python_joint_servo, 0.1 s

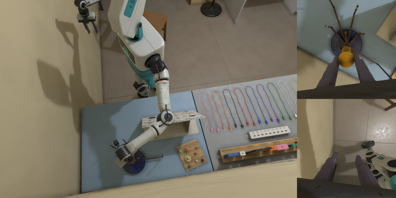R joints 85 110 -65 127 -76 105 -41, 240 -460 301, 0 0 -100, -87 49 0, 52. L joints 69 65 -53 64 -106 102 100, 482 563 220, 1 0 -100, -96 -27 -1, 42. Torso joints 398. Base. Camera 393 752 1395, -18 -37 -91, -85 53 -5
right.servo_j([1.485, 1.923, -1.140, 2.225, -1.328, 1.827, -0.719])
right.gripper.move(0.052)
left.servo_j([1.202, 1.139, -0.922, 1.124, -1.847, 1.775, 1.750])
left.gripper.move(0.042)
torso.move(0.398)
base.move(0.000, 0.000, 0.000)

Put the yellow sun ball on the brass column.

left.servo_j([1.184, 1.139, -0.924, 1.126, -1.843, 1.756, 1.753])
left.gripper.move(0.032)
